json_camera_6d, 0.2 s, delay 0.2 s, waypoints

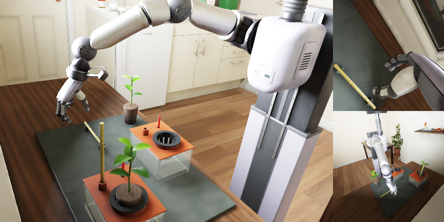R -275 10 854, 13 75 65, -76 49 -42, 52, tips 13 7 105, 20 71 105, 5 71 105, -8 34 56. Base. Camera 551, 10 -88 -46
{"arm": {"position": [-0.275, 0.010, 0.854], "rotation": [0.632, 0.437, -0.640, -0.764, 0.493, -0.417], "gripper": 0.052, "thumb": [0.013, 0.007, 0.105], "index": [0.020, 0.071, 0.105], "middle": [0.005, 0.071, 0.105], "ring": [-0.008, 0.034, 0.056]}, "base": [0.000, 0.000, 0.000]}

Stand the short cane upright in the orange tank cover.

{"arm": {"position": [-0.273, 0.051, 0.912], "rotation": [0.488, 0.478, -0.730, -0.852, 0.443, -0.279], "gripper": 0.052, "thumb": [0.012, 0.007, 0.104], "index": [0.020, 0.071, 0.105], "middle": [0.005, 0.071, 0.105], "ring": [-0.008, 0.034, 0.055]}, "base": [0.000, 0.000, 0.000]}
